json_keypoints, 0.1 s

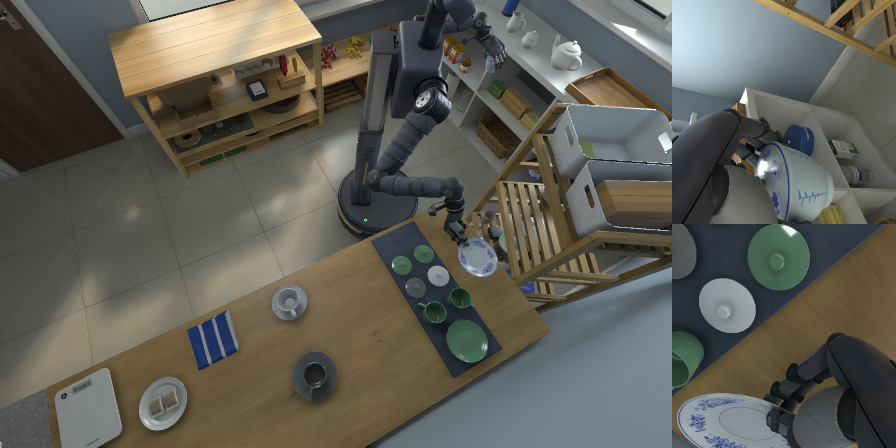R 210 -661 150, 60 -73 -33, -21 25 -94, 0, tips 15 38 124, 24 50 126, 6 52 125, -10 43 56, -22 42 51. L 503 388 115, 43 17 -89, -50 86 -8, 64, tips 15 -8 124, 21 -86 125, 4 -89 125, -12 -90 122, -27 -84 109. Base. Camera -238 -1144 1201, -2 45 -89, 100 5 1
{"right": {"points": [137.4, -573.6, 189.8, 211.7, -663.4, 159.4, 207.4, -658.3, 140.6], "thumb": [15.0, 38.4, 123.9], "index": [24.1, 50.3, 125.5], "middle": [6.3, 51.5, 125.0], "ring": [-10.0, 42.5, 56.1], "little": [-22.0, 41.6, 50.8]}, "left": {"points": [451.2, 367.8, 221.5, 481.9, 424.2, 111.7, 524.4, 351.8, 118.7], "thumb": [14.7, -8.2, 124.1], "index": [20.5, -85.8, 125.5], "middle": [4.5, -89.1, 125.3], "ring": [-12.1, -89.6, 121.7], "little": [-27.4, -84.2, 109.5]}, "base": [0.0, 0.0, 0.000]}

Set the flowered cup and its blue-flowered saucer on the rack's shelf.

{"right": {"points": [136.7, -573.4, 190.0, 211.1, -663.3, 159.9, 206.8, -658.2, 141.1], "thumb": [18.6, 61.6, 113.4], "index": [21.4, 41.7, 122.1], "middle": [5.5, 44.8, 121.9], "ring": [-10.5, 42.0, 56.7], "little": [-21.4, 41.8, 51.4]}, "left": {"points": [450.6, 367.9, 222.2, 485.0, 417.9, 113.0, 520.1, 358.2, 118.9], "thumb": [14.2, -30.3, 121.9], "index": [19.3, -73.8, 124.3], "middle": [4.8, -82.1, 124.6], "ring": [-11.1, -85.8, 121.7]}, "base": [9.2, 0.0, 0.000]}
